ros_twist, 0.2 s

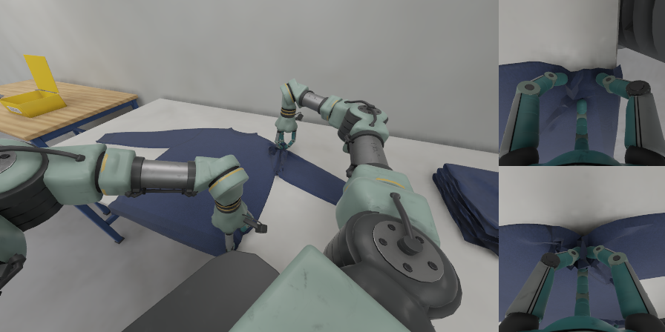R 478 -598 49, 0 0 -100, -85 53 0, 4, tips 0 -6 147, 9 8 146, -10 8 146. L 300 -176 16, 0 -1 -100, -75 66 -1, 51, tips 0 33 147, 29 -17 147, -29 -17 147. Base. Head -41 41. Camera 89 -59 490, 57 -49 -66, -65 -76 0

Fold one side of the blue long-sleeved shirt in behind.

right_twist: {linear: {x: 0.000, y: 0.000, z: 0.000}, angular: {x: 0.00, y: 0.00, z: 0.00}}
right_gripper: {position: 0.024}
right_thumb: {thumb_x: 0.000, thumb_y: 0.000, thumb_z: 0.000}
right_index: {index_x: 0.000, index_y: 0.000, index_z: 0.000}
right_middle: {middle_x: 0.000, middle_y: 0.000, middle_z: 0.000}
left_twist: {linear: {x: 0.003, y: -0.005, z: 0.005}, angular: {x: 0.00, y: 0.00, z: 0.00}}
left_gripper: {position: 0.043}
left_thumb: {thumb_x: 0.000, thumb_y: -0.021, thumb_z: -0.003}
left_index: {index_x: -0.013, index_y: 0.007, index_z: -0.001}
left_middle: {middle_x: 0.007, middle_y: 0.010, middle_z: 0.000}
cmd_vel: {linear: {x: 0.000, y: 0.000}, angular: {z: 0.00}}
head: {pan: 0.00, tilt: 0.00}
